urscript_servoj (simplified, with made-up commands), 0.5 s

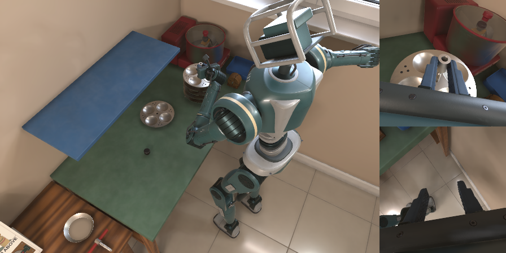R joints 99 125 -136 131 -131 47 29, 226 -443 97, 35 -3 -94, -13 -99 -1, 51. L joints 30 3 -58 103 -16 -65 -135, 509 -98 225, 85 -34 -41, -38 -93 0, 19. Torso joints 470. Base. Camera -276 744 1242, 43 -41 -80, -70 -72 0
right: servoj([1.7315, 2.1763, -2.3797, 2.2884, -2.2949, 0.8186, 0.4990])
right: rq_move(137)
left: servoj([0.5188, 0.0489, -1.0103, 1.7972, -0.2766, -1.1359, -2.3573])
left: rq_move(211)
set_torso([0.470])
set_base([0.000, 0.000, 0.0000])

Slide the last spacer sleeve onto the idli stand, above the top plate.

left: servoj([0.5083, 0.0538, -1.0178, 1.7807, -0.2901, -1.1127, -2.3426])
left: rq_move(225)
set_base([0.000, 0.000, 0.0001])
